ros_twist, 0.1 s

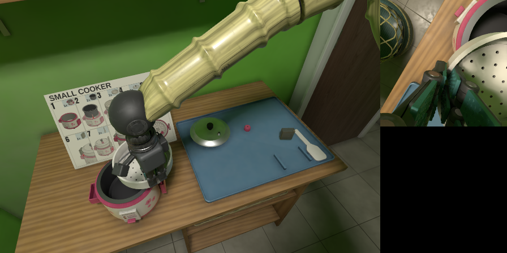R 576 136 1036, 0 0 -100, 100 5 0, 6. Base. Camera 267 184 1531, 61 -32 -73, -52 -85 -6

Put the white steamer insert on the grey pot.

twist: {linear: {x: 0.046, y: 0.161, z: -0.035}, angular: {x: 0.00, y: -0.01, z: 0.35}}
gripper: {position: 0.000}
cmd_vel: {linear: {x: 0.000, y: 0.000}, angular: {z: 0.00}}
